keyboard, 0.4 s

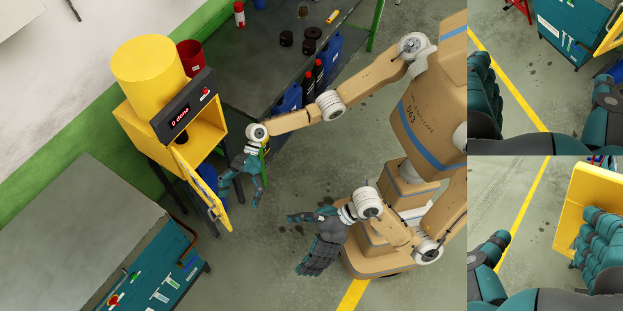R -153 1244 595, -33 54 -77, -92 -2 39, 112, tips 0 -71 180, 43 67 183, 14 67 183, -14 67 183, -43 67 183. L 67 1141 361, -72 66 -21, -22 7 97, 156, tips 0 97 180, 43 -93 183, 14 -93 183, -14 -93 183, -43 -93 183. Camera 2388, -12 84 53, 99 14 0

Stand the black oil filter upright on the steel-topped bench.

R> a23 f11 w29 i1 e7 l1 x1
